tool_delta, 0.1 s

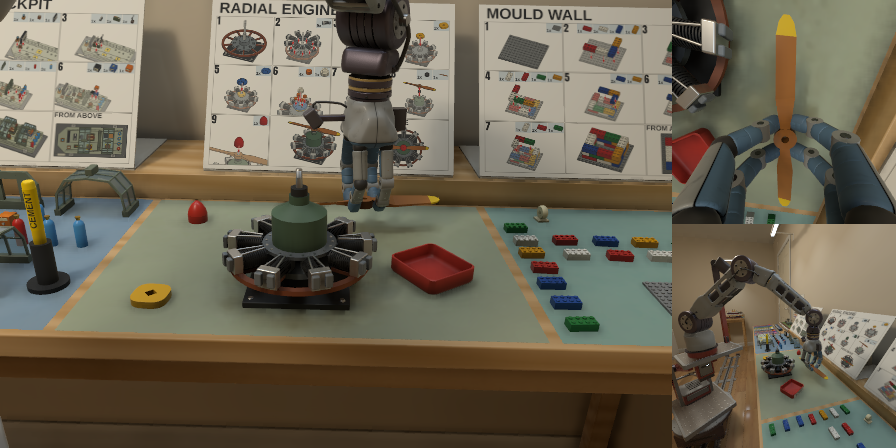R 47 303 782, -1 100 0, -20 0 98, 7, tips 18 -10 146, 18 13 146, -18 12 146, -18 -11 146. Base. Camera 355, 1 40 92, 100 -2 0

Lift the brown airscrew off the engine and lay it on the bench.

R494507529499499498493t500510495i500486494m500485493r500515493 B500500500
